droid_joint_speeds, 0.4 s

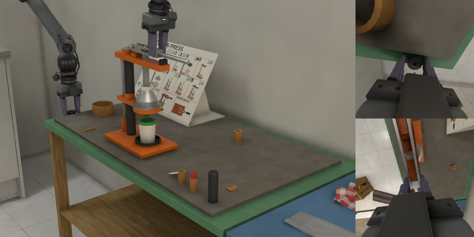R joints 92 30 -106 107 -69 -1 75, 438 -95 1132, 0 13 -99, 100 2 0, 27. L joints 53 43 -120 48 -29 10 19, 400 495 788, 0 0 -100, -100 0 0, 48. Torso joints 643. Base. Camera -472 -1411 1467, 57 75 -33, 80 -60 -1

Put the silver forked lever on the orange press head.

[-0.03, 0.00, -0.01, -0.01, 0.02, -0.03, -0.01, 1.00, 0.00, 0.00, 0.00, 0.00, 0.00, 0.00, 0.00, 0.49, 0.000, 0.000, 0.000, 0.000]
